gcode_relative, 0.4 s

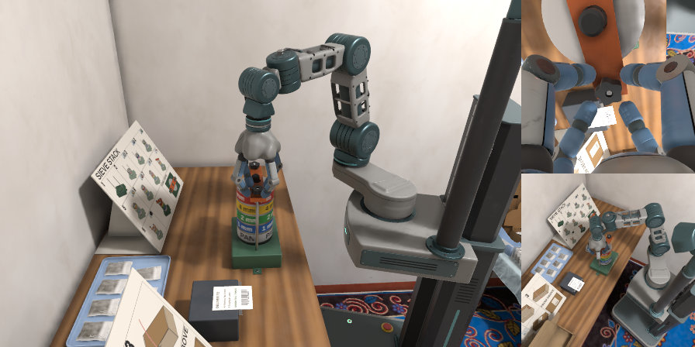R 418 163 1057, 0 0 -100, -75 67 0, 44, tips 0 -31 157, 31 0 157, 0 31 157, -32 0 158. Base. Camera 264 956 1529, 16 -87 -47, -98 -19 2

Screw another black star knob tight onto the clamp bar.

G91 G1 X-0.4 Y-0.3 Z-0.1 A0.1 B0.3 C50.2 S43.7
M100 (ring) 1.9 0.0 0.0
